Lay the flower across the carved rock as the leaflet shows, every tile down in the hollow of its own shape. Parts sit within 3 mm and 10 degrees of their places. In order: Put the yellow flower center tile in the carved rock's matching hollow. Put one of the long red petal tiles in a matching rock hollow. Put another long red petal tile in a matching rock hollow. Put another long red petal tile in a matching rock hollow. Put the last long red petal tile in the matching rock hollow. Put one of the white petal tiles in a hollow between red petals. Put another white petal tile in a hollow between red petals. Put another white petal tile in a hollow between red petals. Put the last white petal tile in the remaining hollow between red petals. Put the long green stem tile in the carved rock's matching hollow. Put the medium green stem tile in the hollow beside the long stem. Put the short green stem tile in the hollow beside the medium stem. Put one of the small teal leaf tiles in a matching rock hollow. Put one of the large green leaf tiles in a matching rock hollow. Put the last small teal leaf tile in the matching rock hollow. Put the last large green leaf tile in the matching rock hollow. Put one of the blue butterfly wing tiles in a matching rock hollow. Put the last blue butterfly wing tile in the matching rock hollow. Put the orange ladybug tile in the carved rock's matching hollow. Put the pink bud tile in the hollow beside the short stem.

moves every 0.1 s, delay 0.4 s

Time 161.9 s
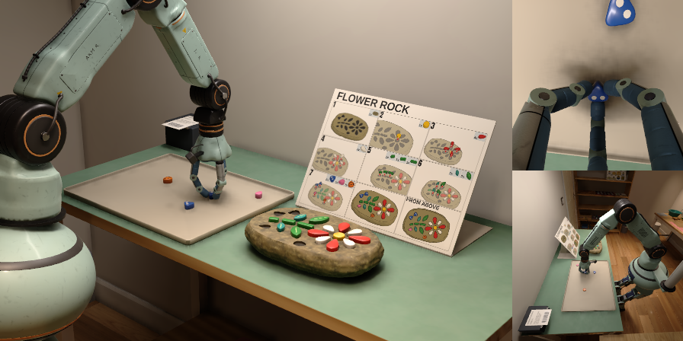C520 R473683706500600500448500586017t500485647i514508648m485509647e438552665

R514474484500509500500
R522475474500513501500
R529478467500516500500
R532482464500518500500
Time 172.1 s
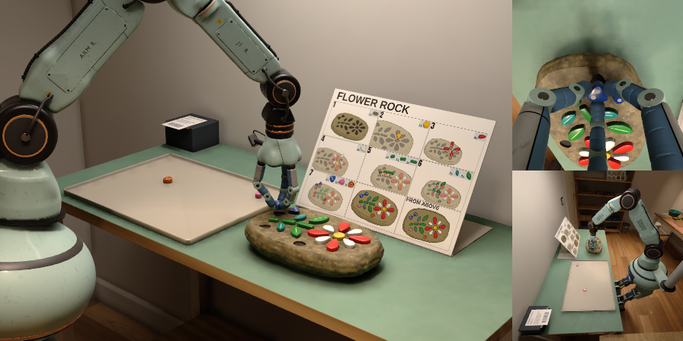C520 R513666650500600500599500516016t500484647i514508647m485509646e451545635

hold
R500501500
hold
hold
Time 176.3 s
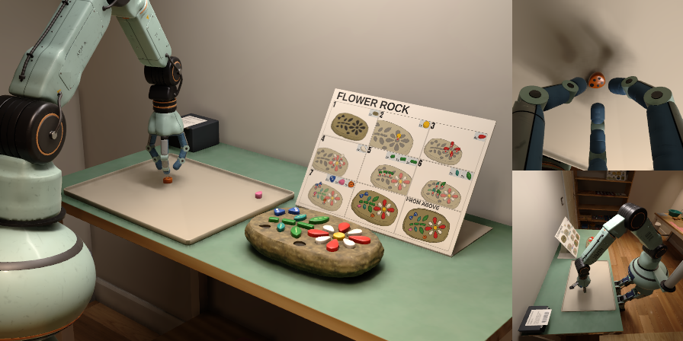C520 R442676733500600500587500450029t500477647i519512647m481511647e422552675

R501505500500501500500
R501510500500502500500
R500513500
R500512499
R500510499
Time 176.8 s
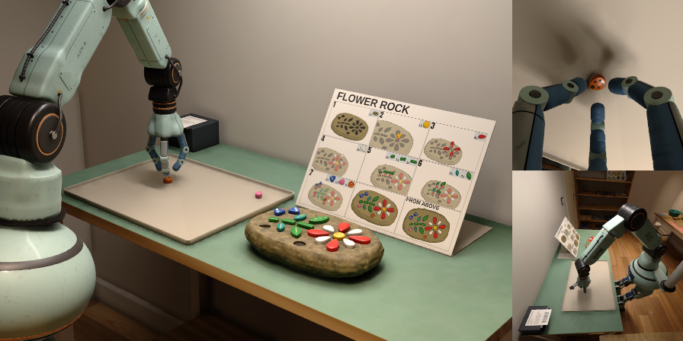C520 R442677733500600500587500450029t500477647i519512647m481511647e422552675

R500506500
hold
hold
hold
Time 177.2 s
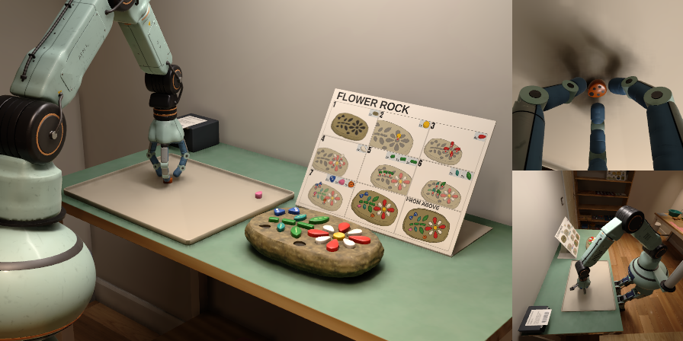C520 R443681733500600500586500449029t500477647i519512647m481511647e423555677

Rt500506500i495496500m504497500
hold
Rt500506500i495496500m504497500
Rt500506500i494497500m505498500
Rt500502499i498499499m502499499
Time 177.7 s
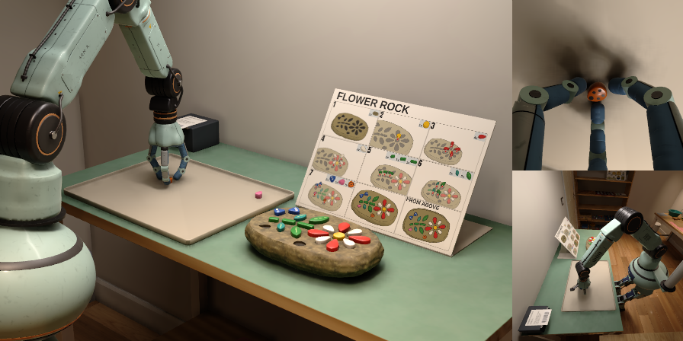C520 R443683733500600500586500449028t500478647i519511647m481511647e423556678

Rt500504497i494497496m505497497
R500497500t500504497
R500491500i495497497
R504483495500497500500m504498498
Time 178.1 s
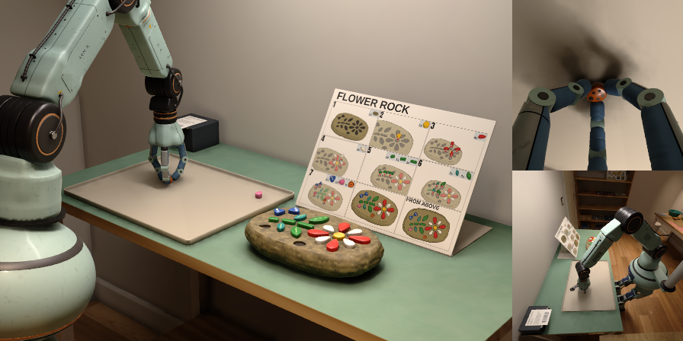C520 R443683733500600500586500449019t500483648i515509648m484509647e423555678

R509476486500493500500
R516474476500487500500
R522477466500482500500
R526480460499479500500
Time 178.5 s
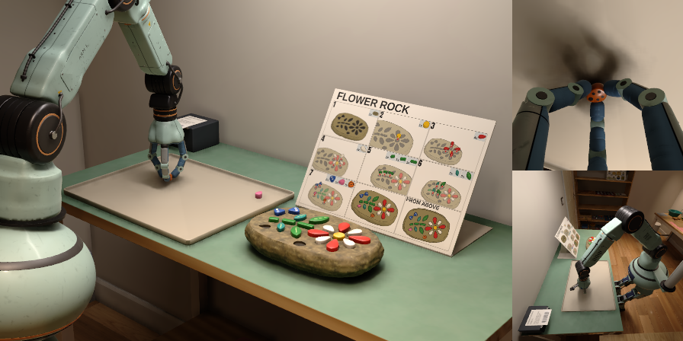C520 R443680733500600500586500449018t500483647i514508646m484509646e423554677

R528484457499478500500
R529487457499478500500
R529490457499479500500
R529492456500478500500
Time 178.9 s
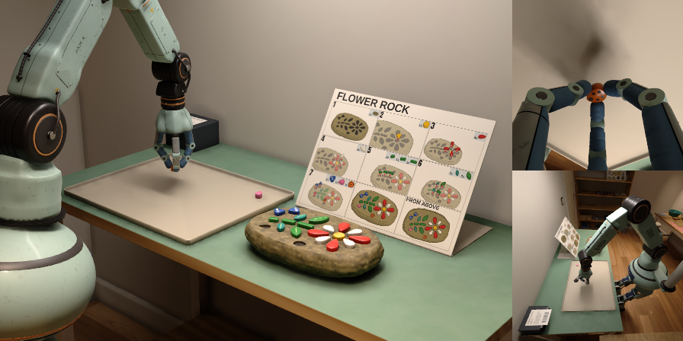C520 R451670721500600501595500469018t500483647i514508646m484509646e424546668

R529494456500478500500
R530496455499478500500
R530497455499478500500
R529498457499478500500
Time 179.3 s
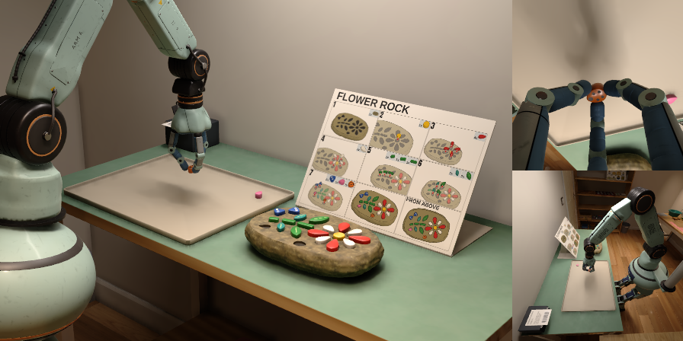C520 R463665702500600500600500501018t500483647i514508646m484509646e427539656

R529499455499478499500
R529500456499478499500
R529500457499478500500
R530500456499478500500
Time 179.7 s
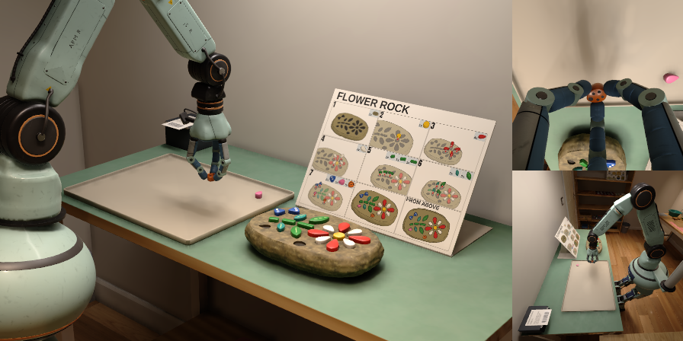C520 R476663683499600501594500533018t500483647i514508646m484509646e431536647

R530500456500478499500
R529500456500478499500
R529500455499478500500
R530500457499478500500
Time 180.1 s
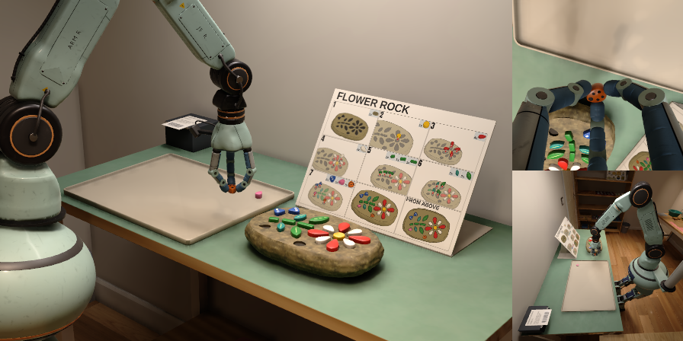C520 R491663661499600500576500566018t500483647i514508646m484509646e437535638

R530501456499478499500
R530500456499478499500
R529500456499478500500
R528501458500479500500i497497499m505497498
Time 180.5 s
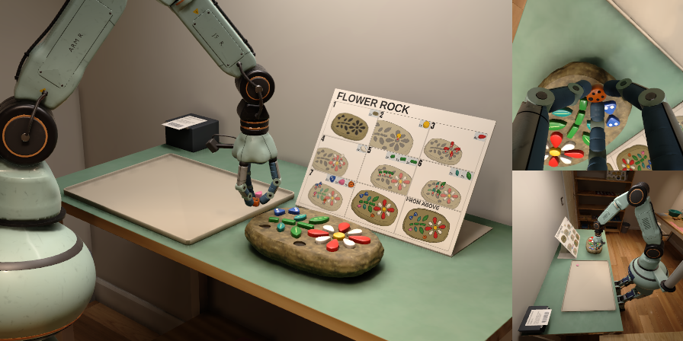C520 R502663644499600501554500584018t500483647i514508646m484509646e442537632

R525503462500481499500
R520505470499485499500
R513507480499489499500
R508506489499493499500
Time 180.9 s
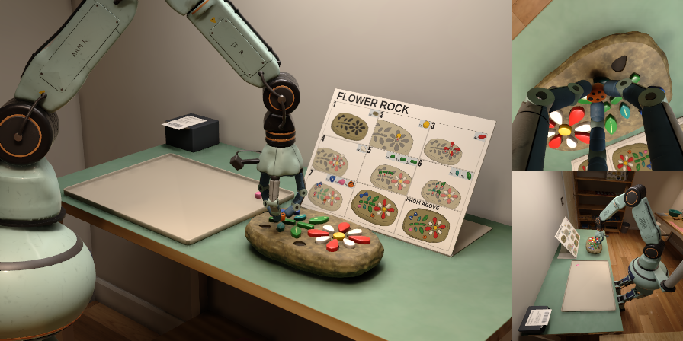C520 R515663625499600500524500597018t500483647i514508646m484509646e450541625

R503503495
hold
R500500500500500500500
R500500501i495497498
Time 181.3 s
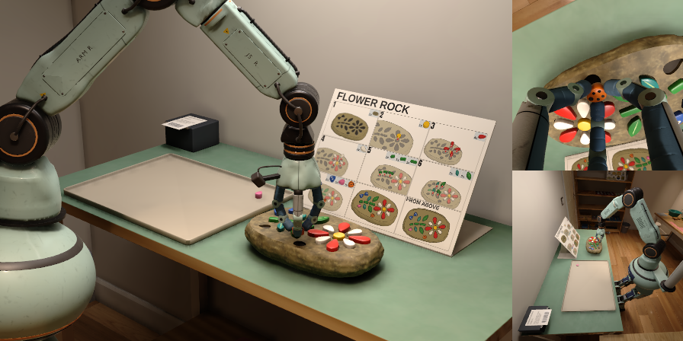C520 R523665613500600500502500600018t500483647i515508647m485509646e457546618

hold
R500502500500501500500
R500505499500504500500
R500508499500504500500
R500508500
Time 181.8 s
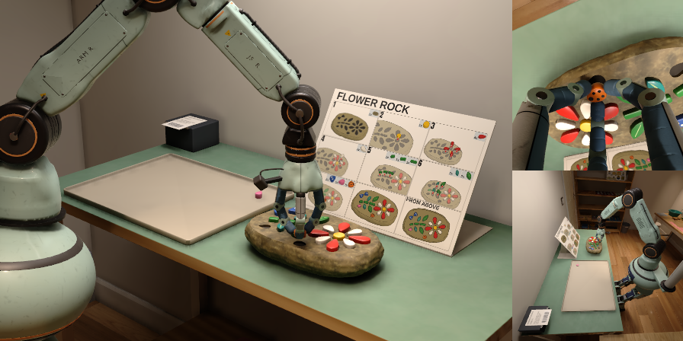C520 R523665613500600500502500600018t500483647i515508647m485509646e457546618

R500507501
R500505500
R500503500
hold
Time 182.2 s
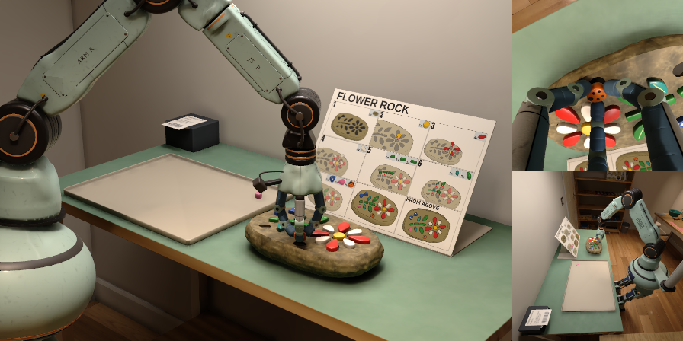C520 R523667613500600500506500600018t500483647i515508647m485509646e458547618

R500501500
hold
hold
Rt500502500i498499499m502498499
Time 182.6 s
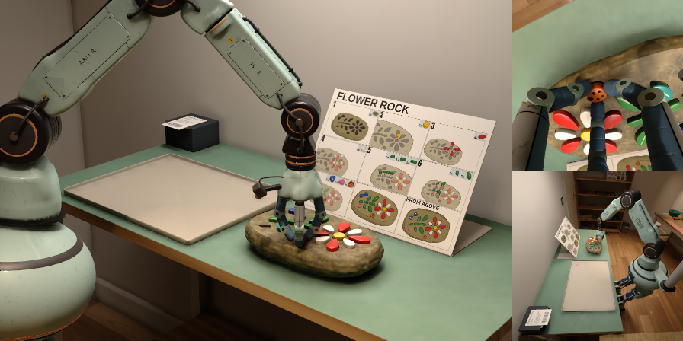C520 R523670613500600500506500600018t500483647i515508647m485509646e459548618

R500499500t500499500i500499500m501500500
Rt500498500i502501500m498501500
Rt500497500i503502500m497502500
hold
Ri503502500m499501500
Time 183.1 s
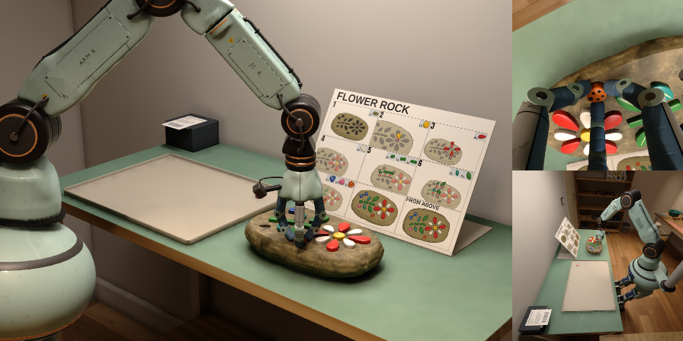C520 R523670613500600500506500600019t500482647i515508647m484509647e459548618

Ri501501500
hold
R499497500
R499492501
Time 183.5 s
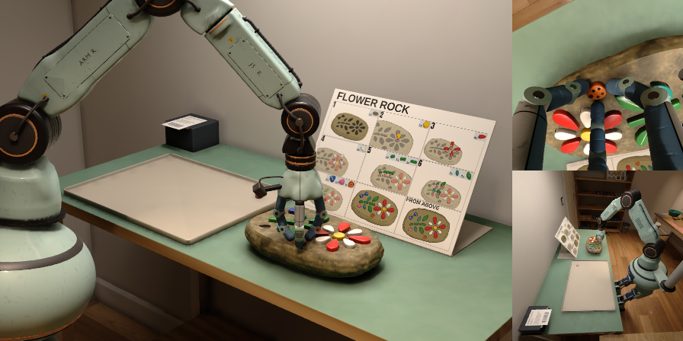C520 R523670613500600500506500600026t500480647i518510647m482511647e459548618

R498488508500505500500
R496487520500512500500
R493490532500520500500
R491494540500528500500
R491497544500533500500
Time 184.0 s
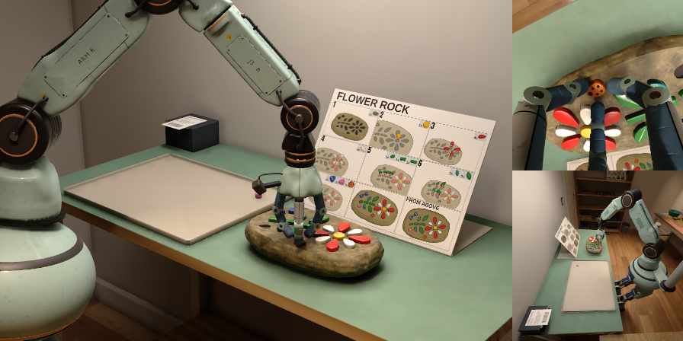C520 R522667614500600500509500600026t500480647i518510647m482511647e457546619

R491499546500534500500
R490500546501534500500
R490501545501534500500
R490501545501534500500
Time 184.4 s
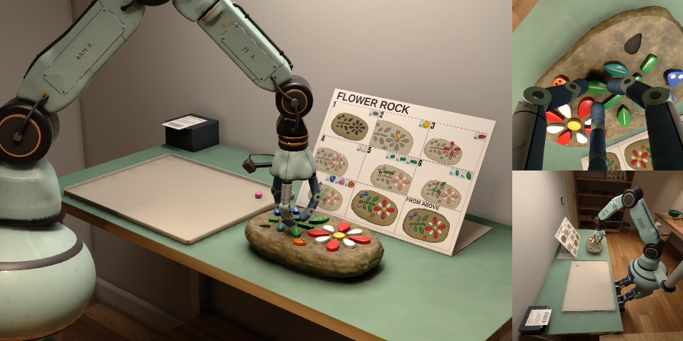C520 R519664630500600499545500589026t500480647i518511647m482511647e453544626

R490501546501534500500
R490502546501534500500
R490503545501534501500
R490504545501535501500
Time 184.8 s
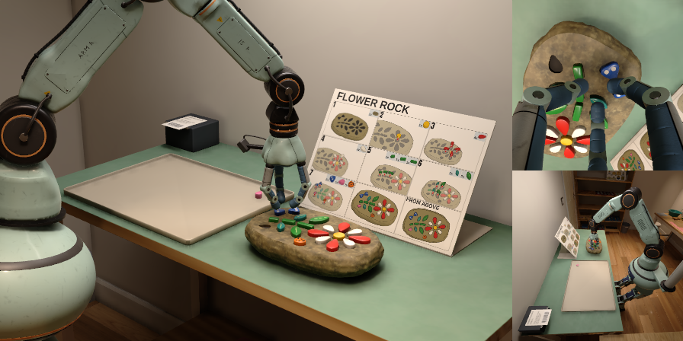C520 R514664650501600499583500556026t500480647i518511647m482511647e451544634

R490504545500534500500
R490505545500534500500
R490507545501534500500
R491509545501535500500
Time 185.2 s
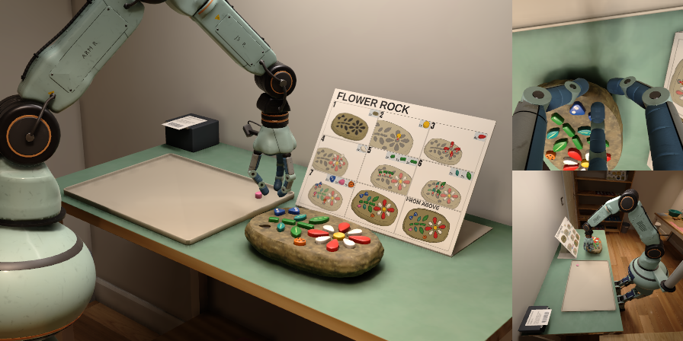C520 R510665667500600500599500514026t500480647i518511647m482511647e449545641

R491511544500535500500
R491512540500532499500
R492514536501529499500
R494515526501524500500
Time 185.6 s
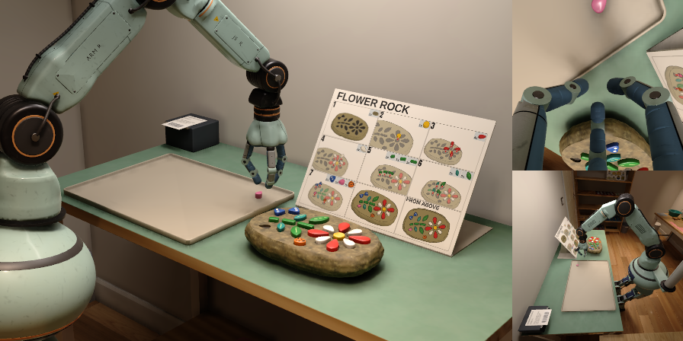C520 R506667687500600500593500464026t500480647i518511647m482511647e449549650

R496515516501518500500
R498511508501511500500
hold
hold
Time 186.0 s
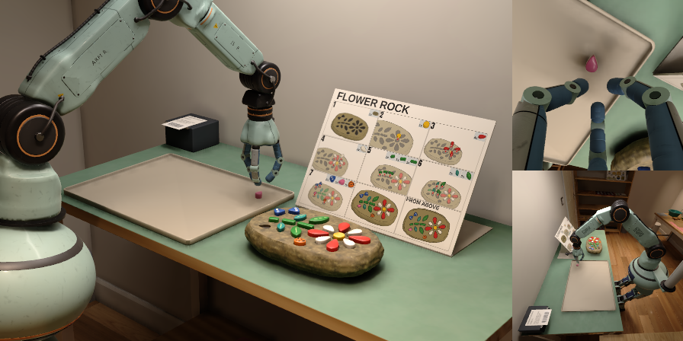C520 R502673704500600500567500426026t500480647i518511647m482511647e449556659

hold
hold
R501505500500501500500
R500511500
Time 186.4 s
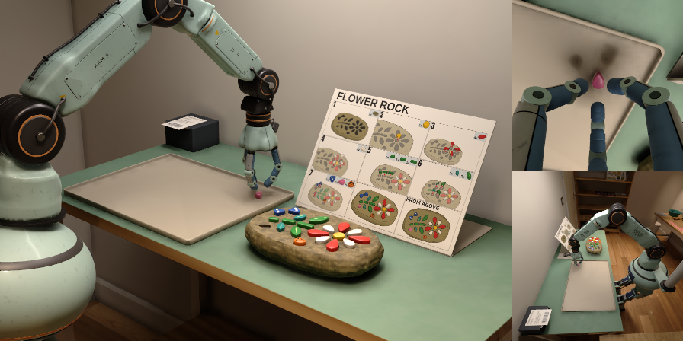C520 R501677707500600500557500418026t500480647i518511647m482511647e450560662

R500513500500501500500
R500512500
R500509500
R500506500
hold
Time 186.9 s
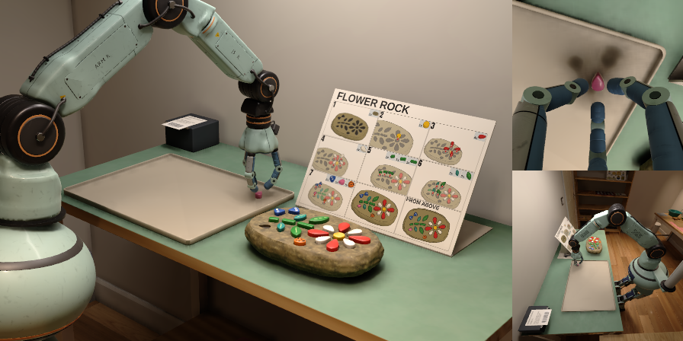C520 R502680707500600500556500417026t500480647i518511647m482511647e451562663

hold
hold
Rt500506499i495497499m504497500
hold
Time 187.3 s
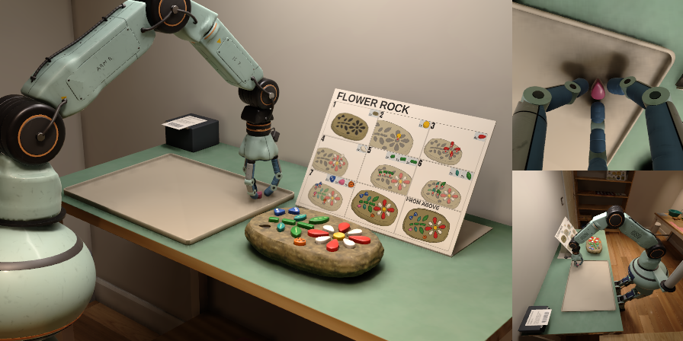C520 R502683707500600500555500417026t500480647i518511647m482511647e451564664

Rt500506500i495497500m504497500
Rt500505500i496498500m505498500
Rt500499500i500500499m505498500
Rt500503498i496498497m504498497
R500497500i495497497m504497497
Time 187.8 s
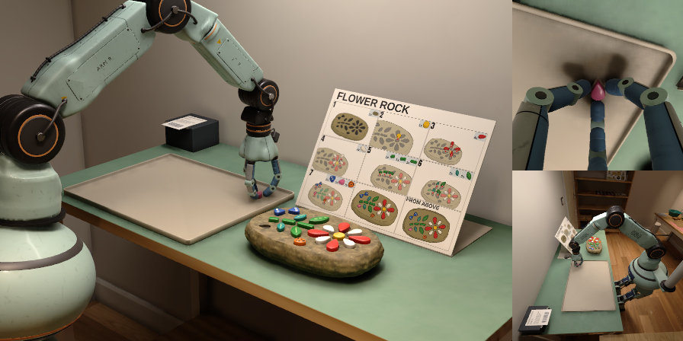C520 R502683707500600500556500417018t500484646i515509647m484509647e451564664

R500491499
R500483493500496500500
R501476484500488500500i496498499
R502474472500479500500
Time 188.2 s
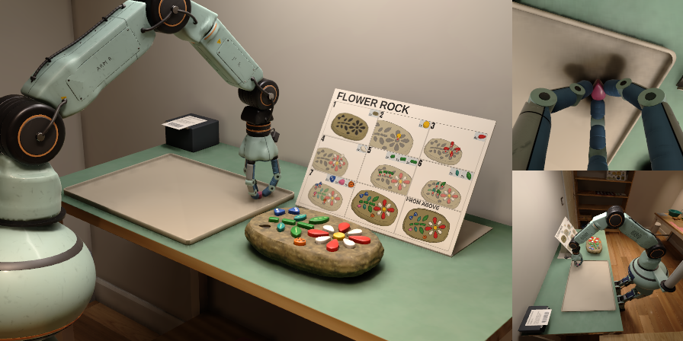C520 R502683707500600500556500417015t500485647i514508646m487508647e451564664

R502475461500471500500
R503479453499467500500
R503484450499466500500
R503488449500465500500
